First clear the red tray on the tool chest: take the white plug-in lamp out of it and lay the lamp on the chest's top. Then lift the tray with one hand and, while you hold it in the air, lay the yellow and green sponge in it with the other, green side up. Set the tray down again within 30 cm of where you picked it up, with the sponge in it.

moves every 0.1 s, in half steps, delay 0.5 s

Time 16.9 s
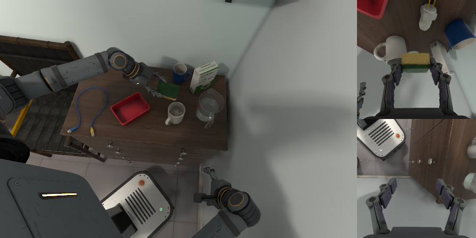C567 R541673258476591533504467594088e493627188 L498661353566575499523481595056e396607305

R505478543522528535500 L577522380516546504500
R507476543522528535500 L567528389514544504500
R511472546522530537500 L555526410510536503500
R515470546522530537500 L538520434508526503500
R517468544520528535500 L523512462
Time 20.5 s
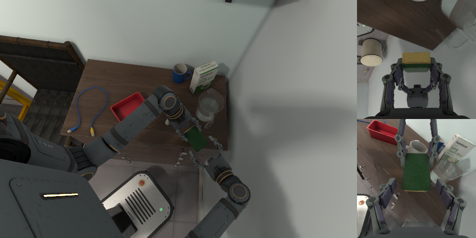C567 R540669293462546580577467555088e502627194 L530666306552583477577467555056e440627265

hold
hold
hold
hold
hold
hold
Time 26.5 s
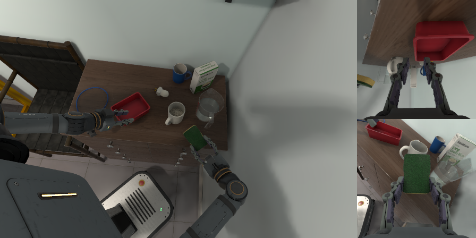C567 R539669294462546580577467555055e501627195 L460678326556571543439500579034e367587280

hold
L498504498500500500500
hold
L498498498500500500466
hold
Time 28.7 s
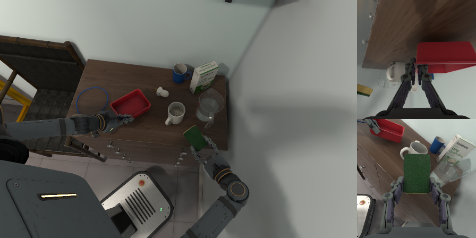C567 R539667293462547580577468555055e501627195 L461682327556571543440498580003e370594274

R496470479492500501500 L574404523522528519500
R496470479492498501500 L573404511518532518500
R496470479492498501500 L572408500514538518500
R496472479492498503500 L572416490510542515500
R497474477490498503500 L571428480507544513500
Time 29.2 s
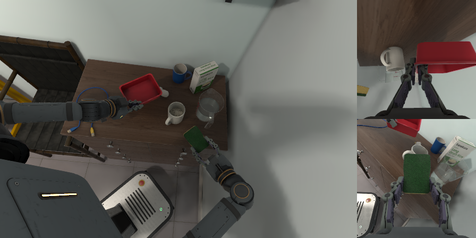C567 R539661291461550577577471557055e499627194 L472667336554570547449483584003e372594287

R497476477490498503500 L566446472501546508500
R497478475490498503500 L563464463495546505500
R495480475490498503500 L558490454490546503500
R495484475490498503500 L554514448486546500500
R495488475490500503500 L545542439482544500500
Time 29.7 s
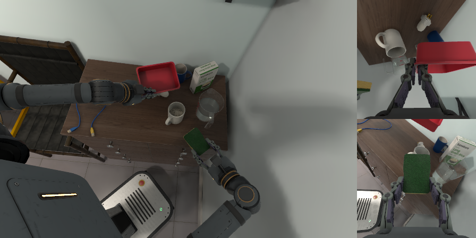C567 R538655287460555573577476559055e499627193 L489646339555571543475464590003e379597298

R495490475490500503500 L539560428480542502500
R495494475490498503500 L528572417480540502500
R497498475490498503500 L521576408479540504500
R497502475490498503500 L514574401479540504500
R497504475490498503500 L510570394481542506500
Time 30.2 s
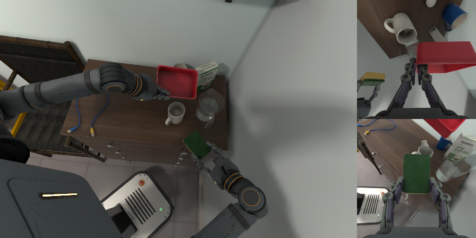C567 R537650282458560568577482562055e499628192 L502641332562575521507468594003e390608296

R495508475488498503500 L505562390481542506500
R495512475488498503500 L503556386481542504500
R495516475490498503500 L500546383480542502500
R495520477490498503500 L498538383480542500500
R494520479490500503500 L497528391482540498500
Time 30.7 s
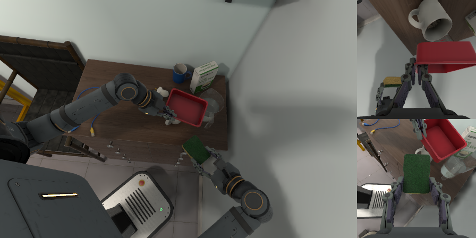C567 R537650278457564563576489563055e500628190 L509655316563577491535482592003e404622279

R496518481492500501500 L495520403484536498500
R496514485494500501500 L495514425488528499500
R497510490 L496508449492520499500
L495504471
R498502498498500500500
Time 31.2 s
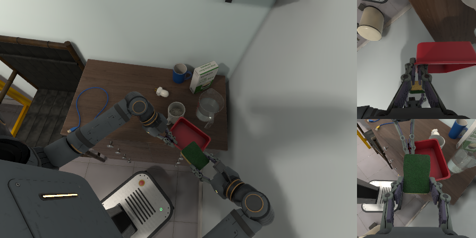C567 R536653273455568557576496565055e500628189 L510667293555575463561494579003e416626262

hold
hold
hold
R498498498
hold
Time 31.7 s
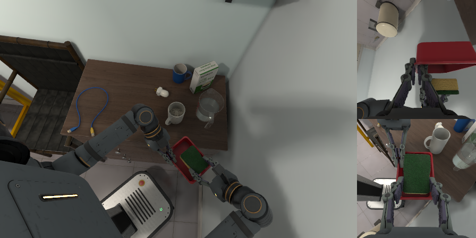C567 R535656270454570554576499565055e500628187 L510670278547571447575499566003e423626254

R496502500
R494510501
R492522503500498502500
R492536503
R494546501
R496552500
R494548497
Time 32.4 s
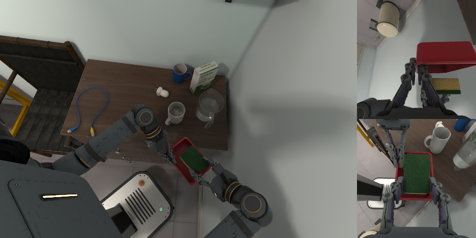C567 R535656270454571554576500565055e500628188 L510670277546571447576500565003e423626253

R495542495
R495532493
R495522493
R496512496500500498513
hold
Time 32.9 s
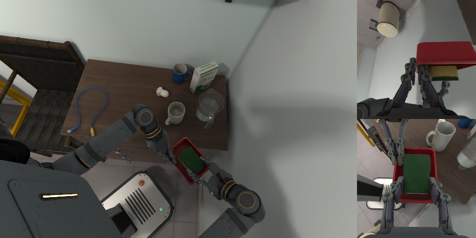C567 R534664271453570553575501566055e499628188 L510670277546571447576500565003e423626253

hold
hold
hold
hold
hold
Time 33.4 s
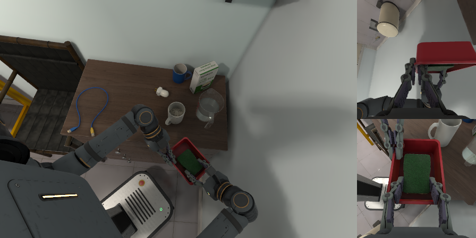C567 R533671270453570553575500566055e498628187 L509670277546571447576500565003e423626253

hold
R498490498
R498478498
R498458498
R498442496
R498432480
R497432459
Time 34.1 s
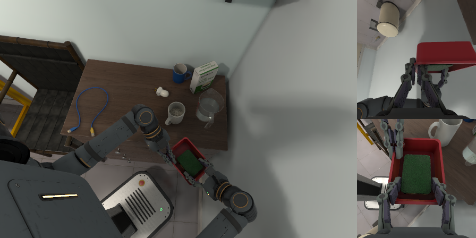C567 R533671270453571553575500566068e498628187 L510670277546571447576500565003e423626253

R498442431
R498450413
R496464417500500502500
R496474435
R494484463
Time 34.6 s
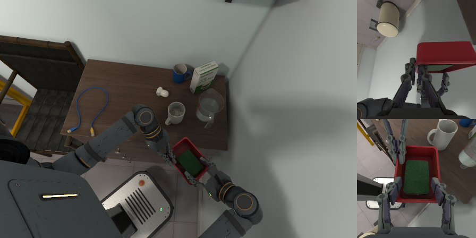C567 R533664270454571553575500566068e498628186 L510670277546571447576500565003e423626253

hold
hold
hold
hold
hold
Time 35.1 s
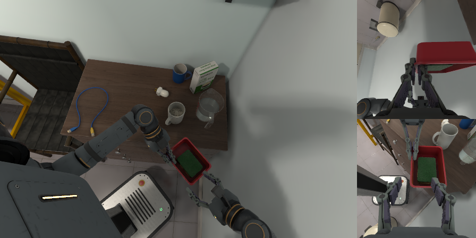C567 R533653255454571553576500565068e504625167 L510670277546571447576500565003e423626254

hold
L490496503500502500500
L477496507500504500500
L455494519500508500500
L434492529502510498500
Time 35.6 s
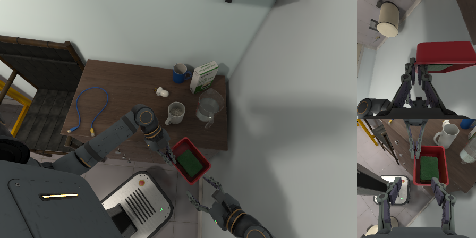C567 R533652253453571553575500566068e505624163 L510670277546571447576500565003e423626253

L417492541502514498500
L403494551504516498500
L400496561504516500500
L401500567504516500500
L407504574504516500500
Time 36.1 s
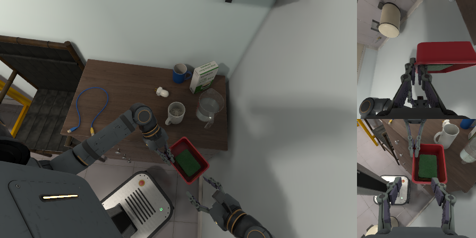C567 R533652253453570553575501566068e505624163 L507670278545571446577500564003e419626256

L412508578502514500500
L420510583502512500500
L423514588500510500500
L429516590
L432520595498506500500
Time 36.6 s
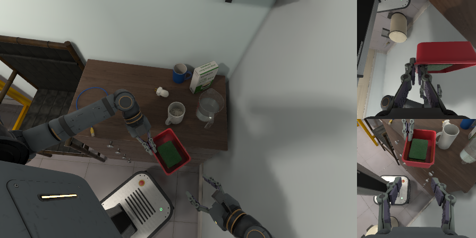C567 R533652253453570553575500566068e505624163 L488669289540572443583498555003e398619277

L438522597498504502500
L442524598498504502500
L446526598498504502500
L450528599498504502500
L459532592500504502500
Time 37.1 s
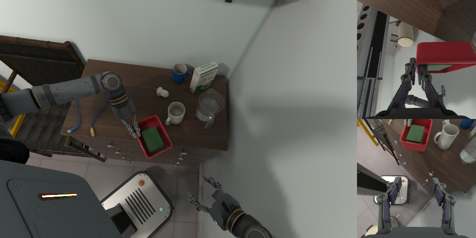C567 R533652253453571553575500566068e505624163 L471672307535572440588498548003e387606297

L466538581500504502500
L475544559
L483548538
L492544517
L498538504
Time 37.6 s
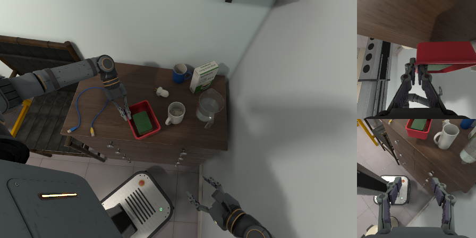C567 R533652253453571553575500566068e505624163 L459677328533571437589499545003e393605306

L500526496
L500514496500502500500
L500506496
hold
hold
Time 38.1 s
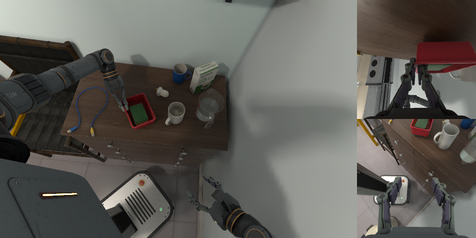C567 R533652253453571553575500566068e505624163 L453686342532570436590500544003e407609311

hold
hold
hold
L500498496
hold
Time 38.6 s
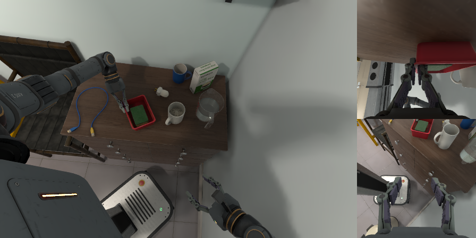C567 R533652253453571553575500566068e505624163 L453690342531570436590500543003e410611311

hold
L500498496500500500510
L500498496500500500508
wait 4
L500494498
L500486498
L498468498
